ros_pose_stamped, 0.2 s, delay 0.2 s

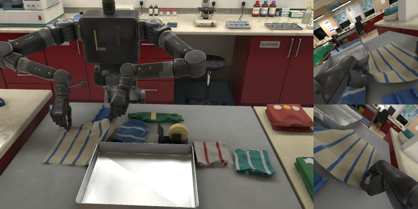R 407 -158 814, -1 9 -100, 100 -7 -1, 3, tips 16 33 124, 16 59 125, 7 43 72, -10 40 64, -22 40 59. L 427 53 872, 20 -26 -95, -98 1 -21, 0, tips 16 -41 124, 18 -55 125, 6 -45 62, -10 -43 56, -22 -42 51. Base. Camera 1400 282 1520, -86 -3 -51, -3 100 0
right_pose: {position: {x: 0.4069, y: -0.1578, z: 0.8145}, orientation: {x: -0.732, y: -0.680, z: -0.028, w: 0.035}}
right_gripper: {position: 0.0030}
right_thumb: {thumb_x: 0.0156, thumb_y: 0.0334, thumb_z: 0.1238}
right_index: {index_x: 0.0160, index_y: 0.0594, index_z: 0.1246}
right_middle: {middle_x: 0.0066, middle_y: 0.0434, middle_z: 0.0716}
right_ring: {ring_x: -0.0099, ring_y: 0.0402, ring_z: 0.0636}
right_little: {little_x: -0.0217, little_y: 0.0395, little_z: 0.0589}
left_pose: {position: {x: 0.4266, y: 0.0534, z: 0.8721}, orientation: {x: 0.685, y: -0.710, z: 0.164, w: 0.019}}
left_gripper: {position: 0.0000}
left_thumb: {thumb_x: 0.0162, thumb_y: -0.0405, thumb_z: 0.1239}
left_index: {index_x: 0.0179, index_y: -0.0547, index_z: 0.1250}
left_middle: {middle_x: 0.0064, middle_y: -0.0452, middle_z: 0.0625}
left_ring: {ring_x: -0.0101, ring_y: -0.0426, ring_z: 0.0558}
left_little: {little_x: -0.0220, little_y: -0.0419, little_z: 0.0508}
base: {forward: 0.0000, left: 0.0000, turn_left: 0.000}

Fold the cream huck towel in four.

right_pose: {position: {x: 0.4062, y: -0.1584, z: 0.8115}, orientation: {x: -0.732, y: -0.680, z: -0.026, w: 0.036}}
right_gripper: {position: 0.0000}
right_thumb: {thumb_x: 0.0181, thumb_y: 0.0593, thumb_z: 0.1140}
right_index: {index_x: 0.0198, index_y: 0.0367, index_z: 0.1146}
right_middle: {middle_x: 0.0066, middle_y: 0.0433, middle_z: 0.0700}
right_ring: {ring_x: -0.0099, ring_y: 0.0407, ring_z: 0.0619}
right_little: {little_x: -0.0207, little_y: 0.0395, little_z: 0.0569}
left_pose: {position: {x: 0.4270, y: 0.0532, z: 0.8720}, orientation: {x: 0.685, y: -0.710, z: 0.164, w: 0.019}}
left_thumb: {thumb_x: 0.0171, thumb_y: -0.0563, thumb_z: 0.1177}
left_index: {index_x: 0.0193, index_y: -0.0395, index_z: 0.1187}
left_middle: {middle_x: 0.0064, middle_y: -0.0453, middle_z: 0.0625}
left_ring: {ring_x: -0.0106, ring_y: -0.0422, ring_z: 0.0563}
left_little: {little_x: -0.0214, little_y: -0.0411, little_z: 0.0511}
base: {forward: 0.0000, left: -0.0001, turn_left: 0.000}
